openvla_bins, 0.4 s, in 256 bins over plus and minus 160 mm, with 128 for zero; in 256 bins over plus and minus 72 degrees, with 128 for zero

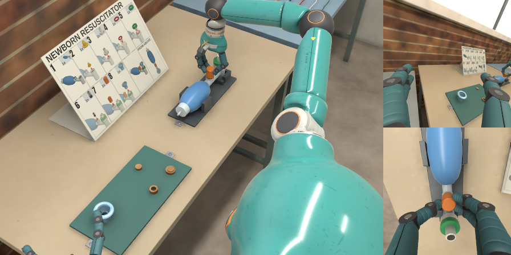R 64 -193 1606, -5 68 73, -84 -42 34, 16, tips 0 -16 145, 12 17 146, -12 18 146. L -254 216 975, -50 -57 65, 85 -46 25, 126, tips 0 75 145, 12 -74 147, -12 -74 147. Base. Camera 1919, 1 -70 -71

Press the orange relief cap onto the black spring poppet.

128 134 134 128 128 128 2 128 128 128 128 128 128 128 128 128 128 128 128 128 128 128 255 128 128 128 128 128 128 128 128 128 128 128 128
